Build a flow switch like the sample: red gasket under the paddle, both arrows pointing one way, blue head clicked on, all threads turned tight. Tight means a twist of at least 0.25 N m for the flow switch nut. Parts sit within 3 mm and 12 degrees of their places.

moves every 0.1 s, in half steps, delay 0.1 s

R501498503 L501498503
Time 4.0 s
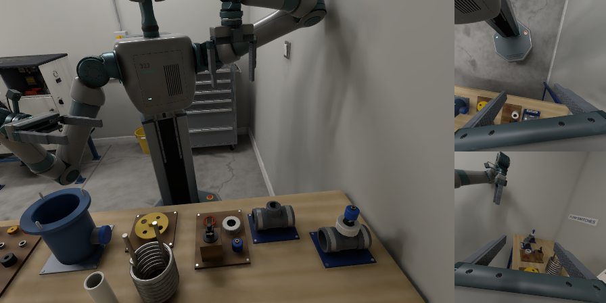C532 R401567390599507486487486402128e325635442 L504555446500600500591500541128e574503491

B498495500
B494484500
B489468500
B484456500
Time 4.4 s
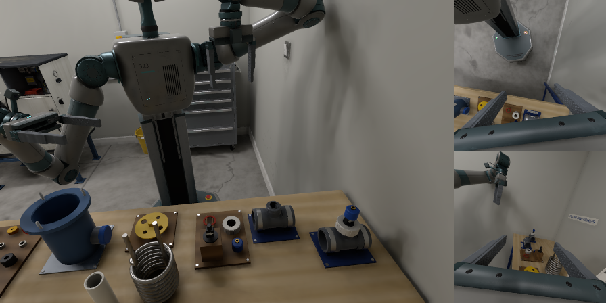C532 R396566390599508486487486402128e319635441 L500555446499600500591501541128e568503490

B482449500
B483451500
B486460500
B491475500
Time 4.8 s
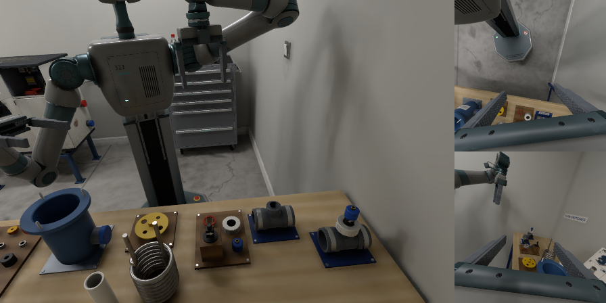C532 R372567388599506486487487402128e298635439 L475554443501600500591499541128e547503489

L514504504 B496490500
hold
hold
hold
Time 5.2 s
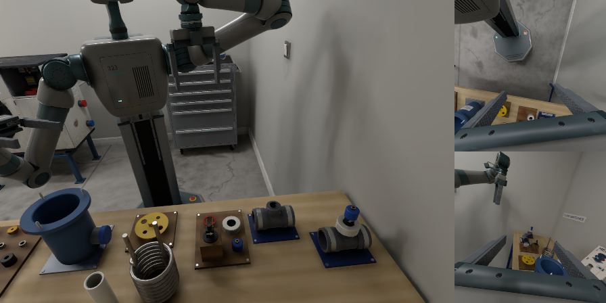C532 R372566388599507486487486402128e296635439 L476555444500600500591500541128e545503489

hold
hold
hold
hold
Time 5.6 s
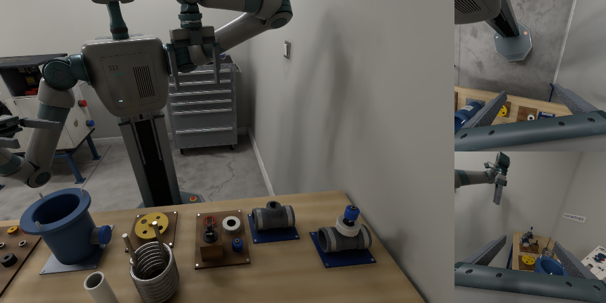C532 R371567388599507486487486402128e295635439 L474555443500600500591500541128e544503488

hold
hold
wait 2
L500504496497494501500
L502510485496488500500
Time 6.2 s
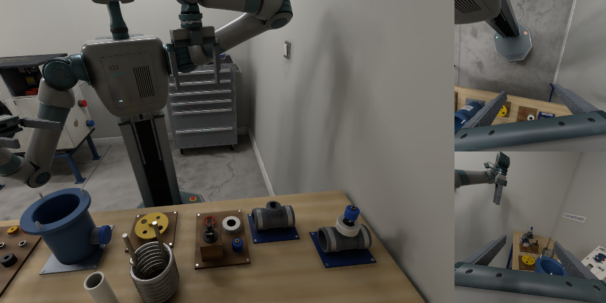C532 R371567388599507486487486402128e295635439 L474555443500600500591500541128e544503488

L507522467492474502500
L510534447488460504500
L513550423483444508500
L515566405479430510500e509532489
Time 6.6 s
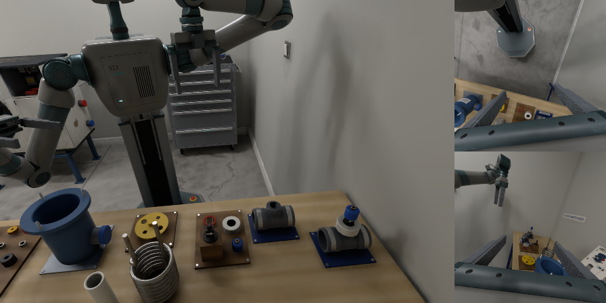C532 R371567388599507486487486402128e295635439 L475558438499600496584503554128e545506487

L518576393475420513500
L520584387473414516500
L519588389473410521500
L517590390472410525460
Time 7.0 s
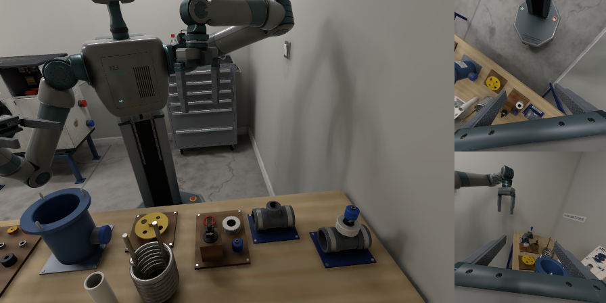C532 R371567388599507486487486402128e295635439 L478571421497598483554516583128e547512485

L517592395474410531460
L516592401474412533460e513568487
L516592408475412536460
L514590414475414539465
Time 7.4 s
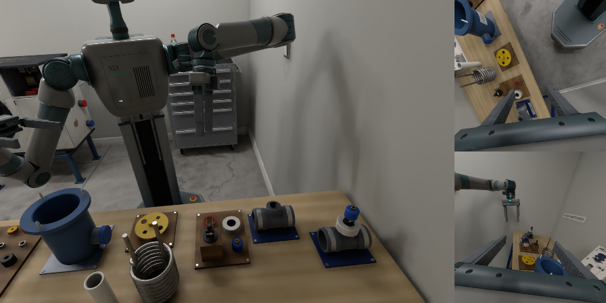C532 R371567388599507486487486402128e295635439 L481585404494594468506533594068e549523482

L511588419475416543500
L509586425476418546500
L508582432476420549500
L505578439478420553500
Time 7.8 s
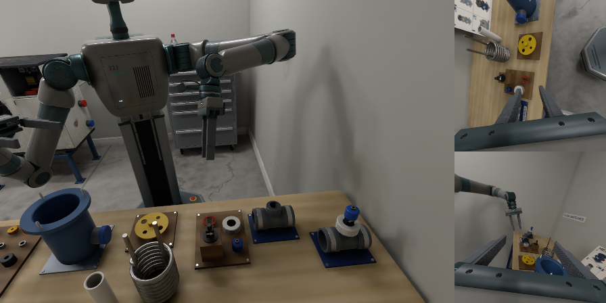C532 R371567388599507486487486402128e295635439 L483601390491587451450539578047e550537481

L504574446478422557500e507604511
L502568452480426558500
L502560459480432558500
L500548467482438555500
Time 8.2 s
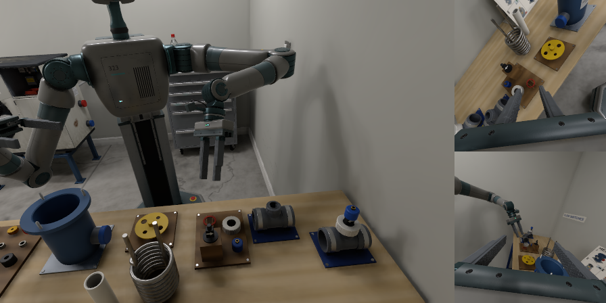C532 R371567388599507486487487402128e295635439 L483611382489579440418527550047e551553483

L499536476484450547500
L499526483487460539500
L499516490491472530500
L499510494494480520500
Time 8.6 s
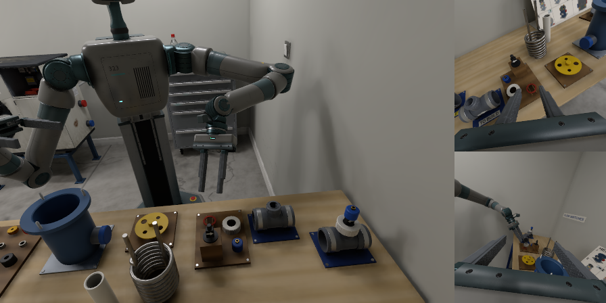C532 R371566388599507486487486402128e295635439 L483617378488571430403507524047e551565486

L499506497495490511500
L498506496
hold
L498502499
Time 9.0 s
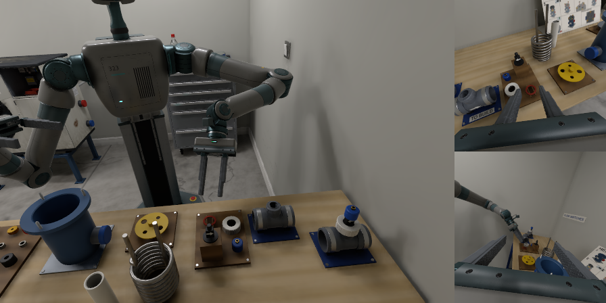C532 R371567388599507486487486402128e295635439 L483619377487568428402500518047e550568487

hold
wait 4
L500498504
hold
hold
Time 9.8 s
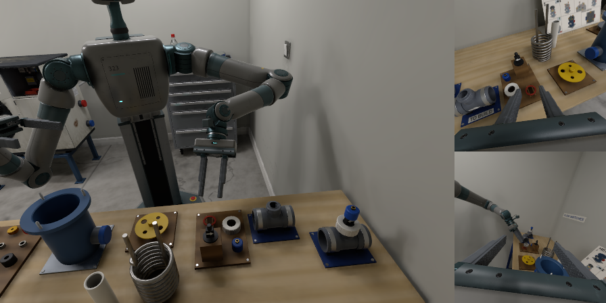C532 R371567388599507486487486402128e295635439 L483619377487568428402500518047e550568487

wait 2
L499504497
L498510492e495500490
L497526482502498501500
L497538472
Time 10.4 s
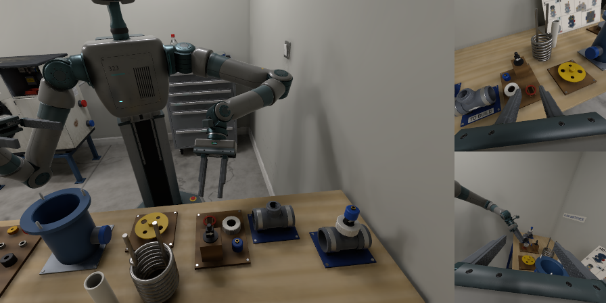C532 R371566388599507486487486402128e295635439 L483620376487568428402500518047e550568486

L495552463
L494556458
L493552462
L495544471
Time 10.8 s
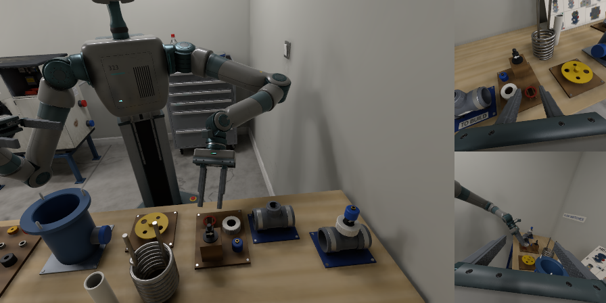C532 R371567388599507486487486402128e295635439 L482628370488569429401500517047e546573481

L496528481e487514483
L498518489
hold
hold
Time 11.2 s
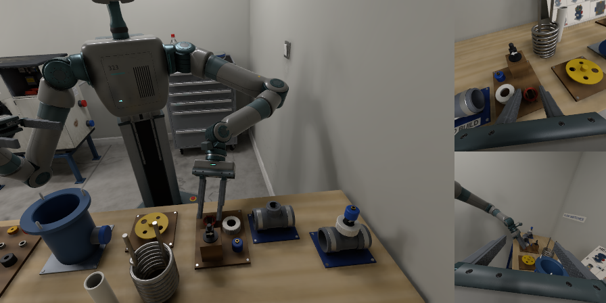C532 R371566388599507486487486402128e295635439 L482633367488569428401500517047e545575479

hold
L501498503500500500482
hold
hold
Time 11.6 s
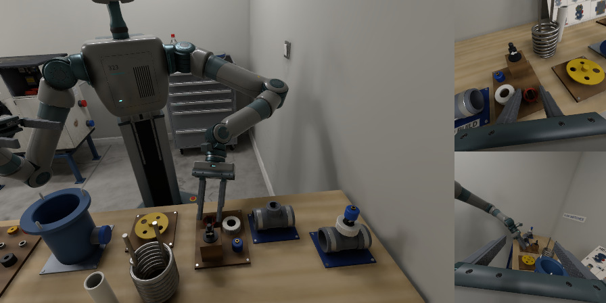C532 R371567388599507486487486402128e295635439 L482634366488569428401500517038e545575479

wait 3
L499492502
L499486502
L499474502
L502462501
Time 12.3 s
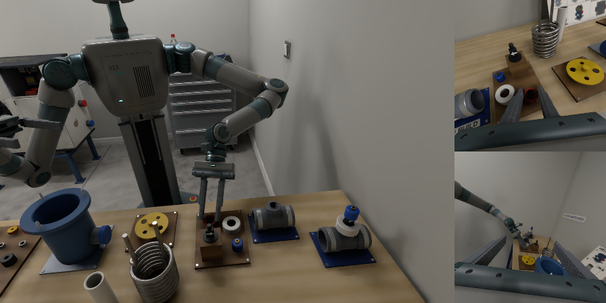C532 R371567388599507486487486402128e295635439 L482632366488569428401500517038e545575479

L511450502
L525442502
L547440501e524454522
L572444503e530446535
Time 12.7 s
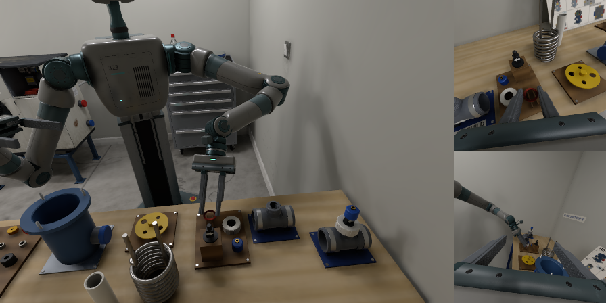C532 R371567388599507486487486402128e295635439 L484625366488569428401500517038e547570480

L600446502e532444546
L623450504500498500500e533444556
L637450504e531446560
L643452506e528448560
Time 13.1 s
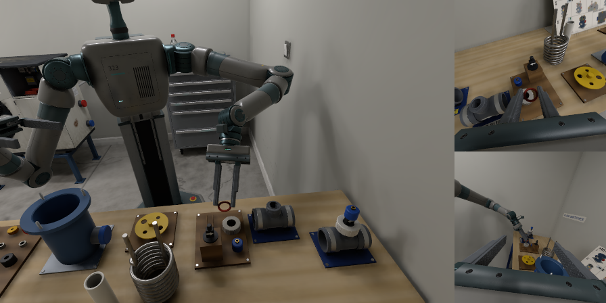C532 R371567388599507486487486402128e295635439 L499617366488569429401500517038e552561488

L637456504500498500500e521454549
L625464501e516462538
L603472499500498500500
L579482498
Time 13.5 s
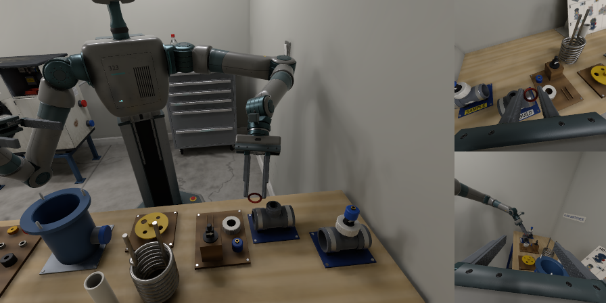C532 R371566388599507486487486402128e295635439 L520611367488569429401499516038e555554496

L553496495
L529504495
L511508493
L503508495
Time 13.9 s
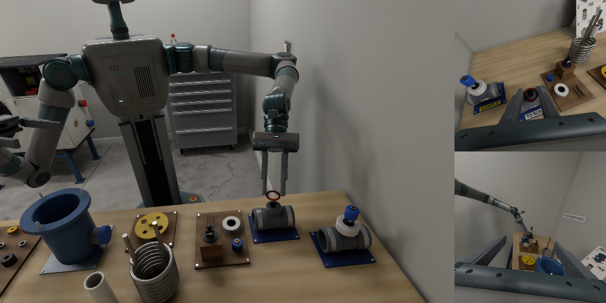C532 R371566388599507486487486402128e295635439 L529611366489569429401499515038e555554496

L499508494
L498508496
L498506499
hold
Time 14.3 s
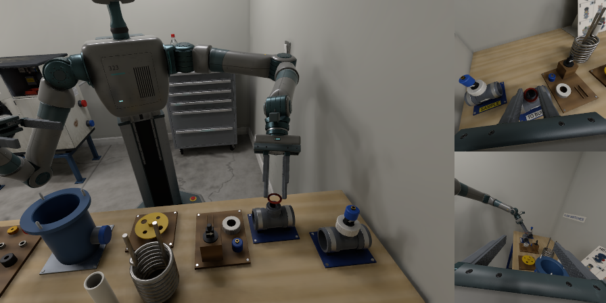C532 R371566388599507486487486402128e295635439 L529612365489569429401500515038e555555495

hold
hold
L498502499
L496504495
L495510492499500502500
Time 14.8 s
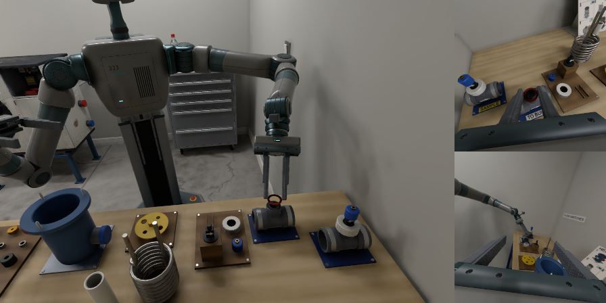C532 R371566388599507486487486402128e295635439 L529613365489569429401500515038e555555495

L496512491
L497514493
L496512495
L496510500
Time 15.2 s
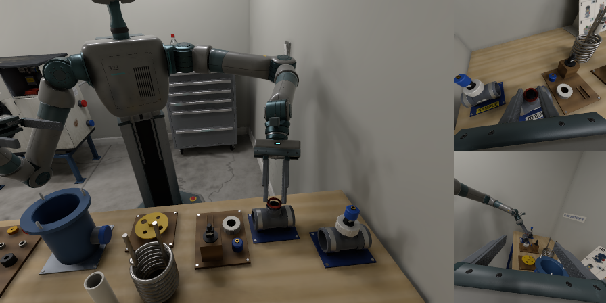C532 R371567388599507486487486402128e295635439 L529615363488569428401499515038e555556494

L497508501
hold
hold
hold
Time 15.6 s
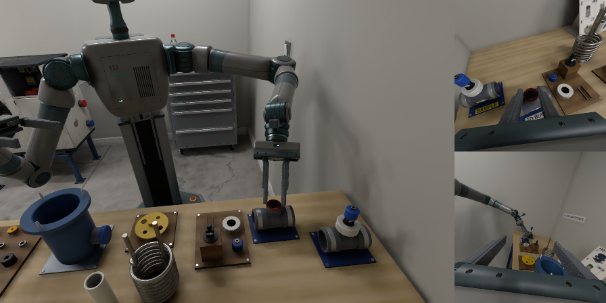C532 R371566388599507486487486402128e295635439 L529616363488568428401499515038e554557494

L498502503
L498498503
L498494503
L498490503
hold
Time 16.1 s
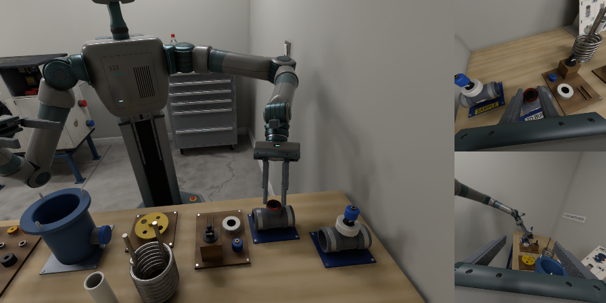C532 R371567388599507486487487402128e295635439 L529616363488569428401499515038e554557494

L497492501
L497496501
L497500501
L496502502
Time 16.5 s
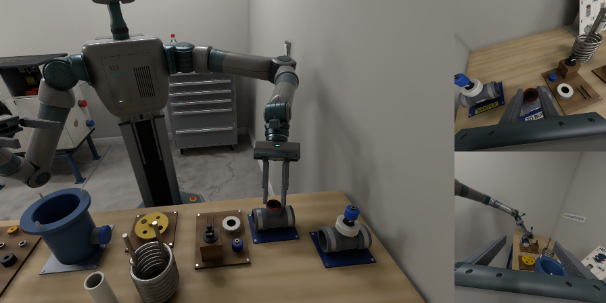C532 R371566388599507486487486402128e295635439 L529616363488569429401499515038e554557493

L496504502
hold
hold
L496502502
L496500502500500500510
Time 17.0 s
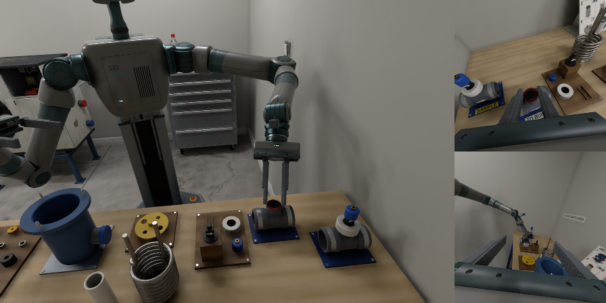C532 R371566388599507486487486402128e295635439 L529616363488568428401499515038e554557494

hold
hold
L499498502
hold
L501494503503506499500
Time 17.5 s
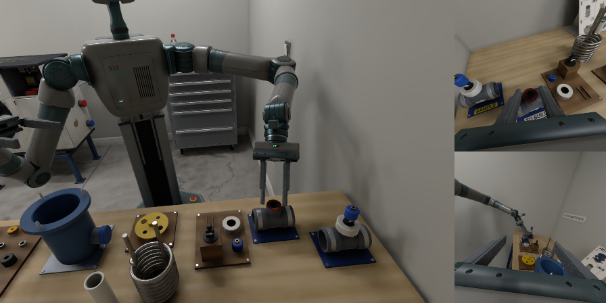C532 R371567388599507486487486402128e295635439 L528616363488568428401499515048e554557494

L498486503506516499500
L494474506509532496500
L491462506512548496500
L487452509516564494500
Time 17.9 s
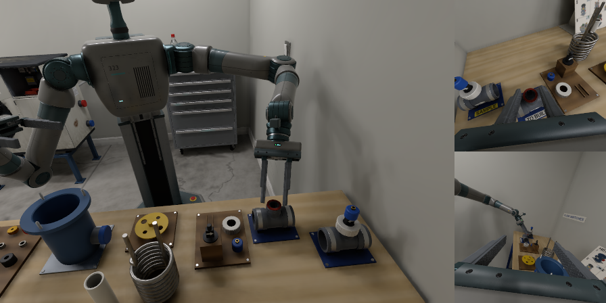C532 R371566388599507486487486402128e295635439 L528614363482571432403500525048e554555492

L482446510520580491500
L470444507520592487500
L459450505520598484500
L451464499517602480500
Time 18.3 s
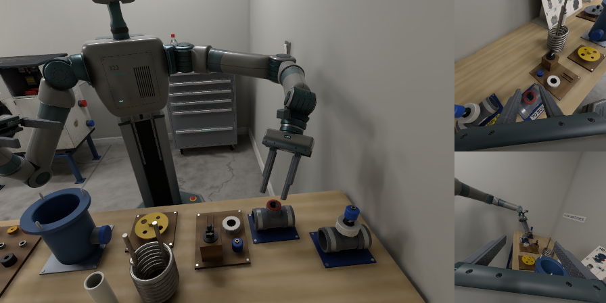C532 R371566388599507486487486402128e295635439 L526607364462579452421500562048e550552479

L445478493516602479500
L439492488513602475500
L435500483510600473497
L435506480505600470500
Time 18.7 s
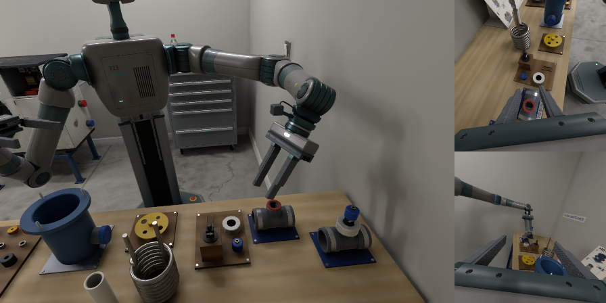C532 R371567388599507486487486402128e295635439 L517603362453586483466500594048e535547456

L437506476500600469500
L438508475498600470500
L439506473495600471500
L441506470490600470500
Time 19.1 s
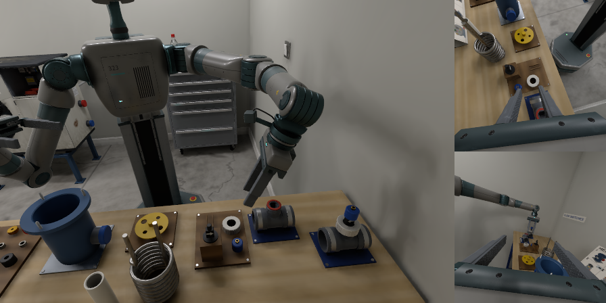C532 R371567388599507486487486402128e295635439 L507605358464593506519501598045e515543436

L442506468487600473500
L443506466483600475500
L444506465481600478500
L444506465479598482500
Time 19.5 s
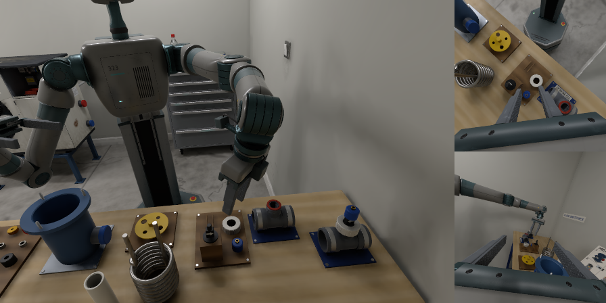C532 R371567388599507486487487402128e295635439 L498606352484598514568500574045e502541428

L443504464476596485500
L448502467476586489500
L454498471478574493500
L466496479483554496500
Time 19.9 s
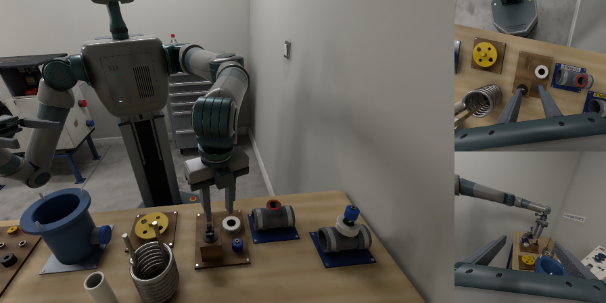C532 R371567388599507486487487402128e295635439 L489607346498600506595500531045e500540427

L475494487489538498500
L485498493493522500500
L493502496
L497506498
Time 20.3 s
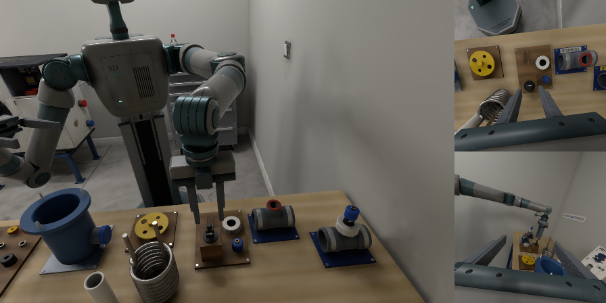C532 R371567388599507486487486402128e295635439 L485607343500600501599500510045e501540428

hold
L501502503500500500500
hold
hold
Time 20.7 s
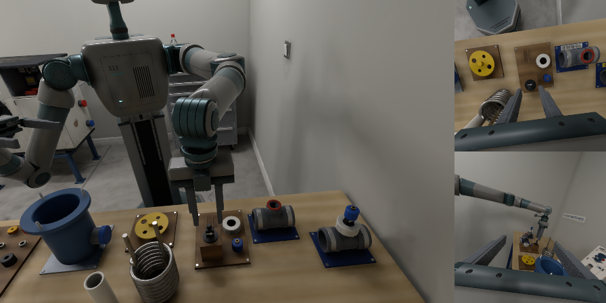C532 R371567388599507486487486402128e295635439 L485608343500600500600500509045e500540427

hold
hold
L501498506
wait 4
L501500503
L502504504
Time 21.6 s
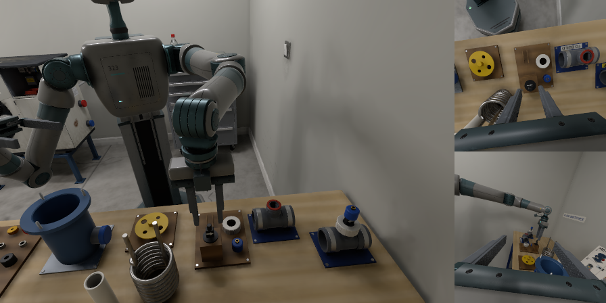C532 R371567388599507486487486402128e295635439 L485608343500600500600500509045e501540427

L501510506
L501524506
L500538504
L501552503
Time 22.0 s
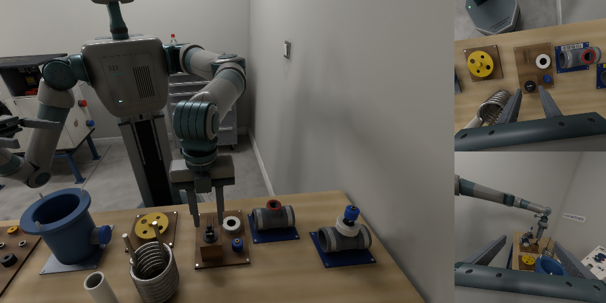C532 R371567388599507486487486402128e295635439 L485611343500600500600500509045e501542428

L501558503
L501548503
L501532503
L501516503
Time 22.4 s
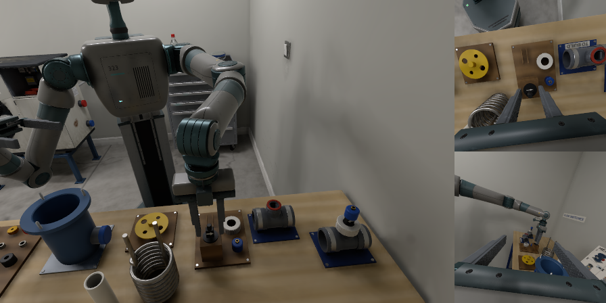C532 R371567388599507486487487402128e295635439 L485619343500600500600500509045e501546427

hold
hold
hold
L501498506500502500460
L501498506500502500460
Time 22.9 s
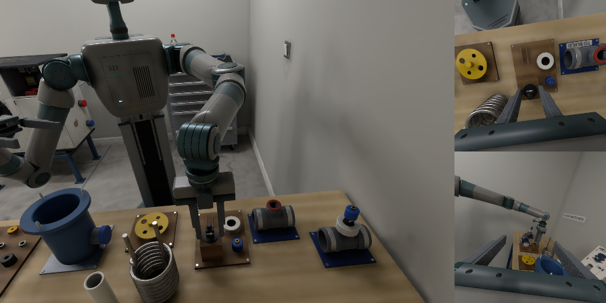C532 R371567388599507486487486402128e295635439 L485620343500600500600500509045e501547427

L500498504500500500464
L501498503
hold
hold
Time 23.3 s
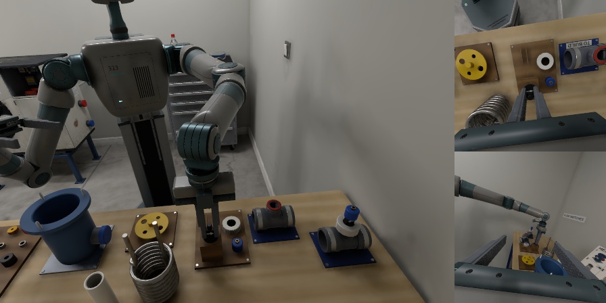C532 R371567388599507486487486402128e295635439 L485620343500600500600500509019e501547427

hold
L501490503500492500500
L501482503500482500500
L501464503500462500500
L500448504500442500500
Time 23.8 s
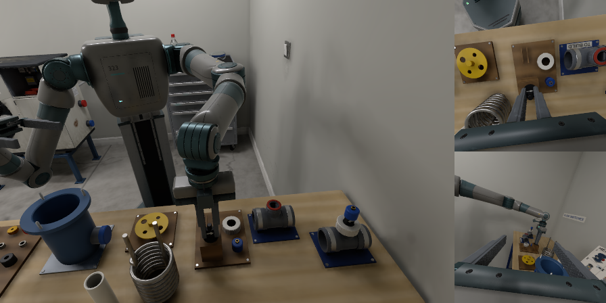C532 R371567388599507486487487402128e295635439 L485619343500600500599500514019e500546427

L501432506500420500500
L501420506500406500500
L502416504500398500500
L504414505500394500500
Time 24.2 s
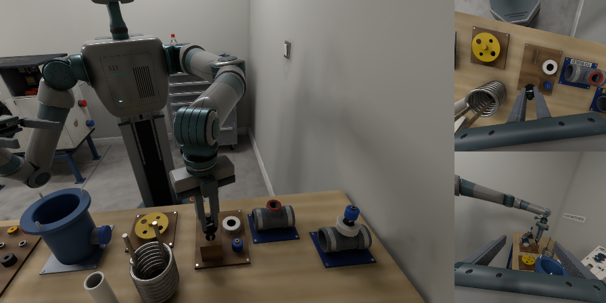C532 R371567388599507486487486402128e295635439 L485609343500600500584500554019e501540428

L511424509500392500500
L522434514500390500500
L538454522500390500500
L551468528500390500500e534478524
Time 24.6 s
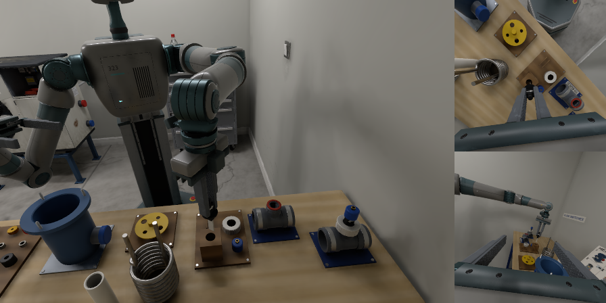C532 R371567388599507486487487402128e295635439 L487597344500600500540500592019e502533429

L564486534500390500500e546486532
L572494536499392502500
L577502539499392502500
L580506541500392500500
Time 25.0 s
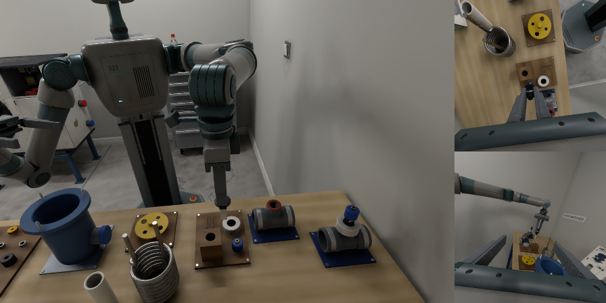C532 R371567388599507486487486402128e295635439 L497595349500600500482500598019e511531434

L579506543500390500500
L579506543500390500500
L579506543500390500500
L580506541500390500500
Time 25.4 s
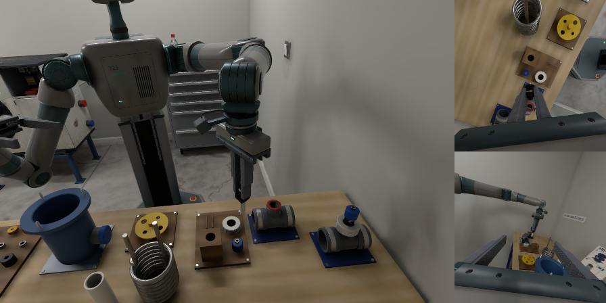C532 R371567388599507486487486402128e295635439 L509596355500600500430500571019e520532441

L579506540500392500500
L575504538500398500500
L567500533500410500500
L557498529500424500500
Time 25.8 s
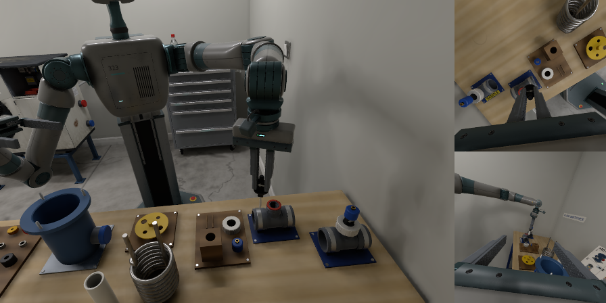C532 R371567388599507486487486402128e295635439 L522597361500600500402500521019e527532447

L541496521500442500500
L528498515500460500500
L515500510
L506504509
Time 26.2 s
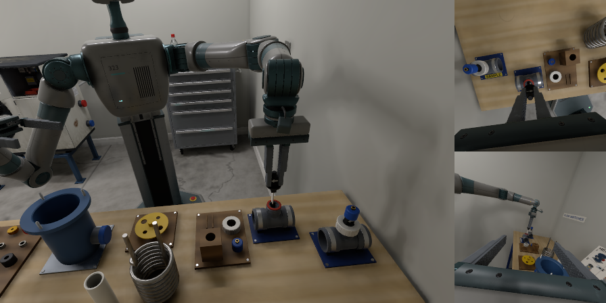C532 R371567388599507486487486402128e295635439 L528597364500600500401500490019e529532450

L503504507500496500500
hold
hold
hold
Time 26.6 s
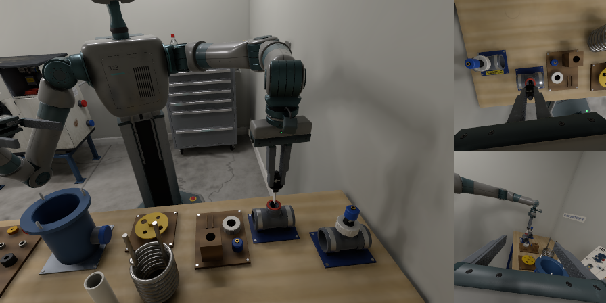C532 R371567388599507486487486402128e295635439 L529598364500600500401500487019e530532450

hold
hold
L496500502
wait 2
L499498502
